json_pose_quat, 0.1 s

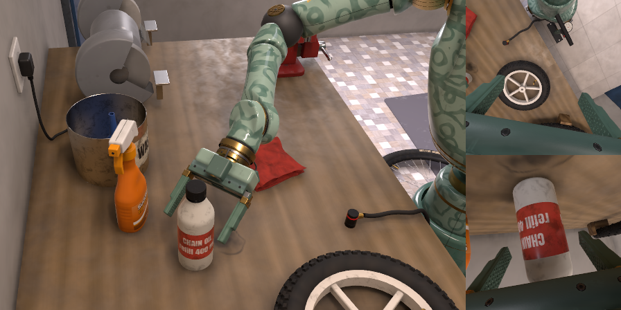R 654 -395 91, 87 1 -50, -1 100 0, 100. L 412 -4 432, 0 0 -100, 0 100 0, 110. Camera 1119 -65 723, -66 -38 -64, -54 84 5
{"right": {"position": [0.654, -0.395, 0.091], "rotation": [0.501, -0.006, 0.866, 0.003], "gripper": 0.100}, "left": {"position": [0.412, -0.004, 0.432], "rotation": [0.000, 0.000, 1.000, 0.000], "gripper": 0.110}}

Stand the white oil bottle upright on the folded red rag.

{"right": {"position": [0.674, -0.395, 0.088], "rotation": [0.501, -0.005, 0.865, 0.001]}, "left": {"position": [0.412, -0.004, 0.431]}}
